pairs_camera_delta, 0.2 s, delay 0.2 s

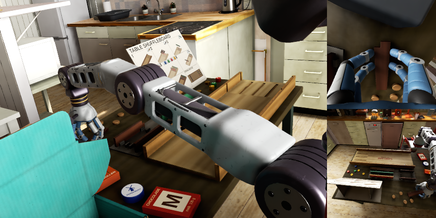R -271 118 1159, 13 91 39, -95 0 30, 34, tips 18 -23 147, 18 27 147, -18 25 147, -18 -24 147. Base. Camera 543, -12 -91 -39

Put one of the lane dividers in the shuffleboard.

position x=+0 y=+1 z=+0 rotation rx=-0.1 ry=+0.1 rz=-0.1 grip=-19 thumb thumb_x=+0 thumb_y=+17 thumb_z=-5 index index_x=+0 index_y=-23 index_z=-7 middle middle_x=+0 middle_y=-22 middle_z=-7 ring ring_x=+0 ring_y=+20 ring_z=-8
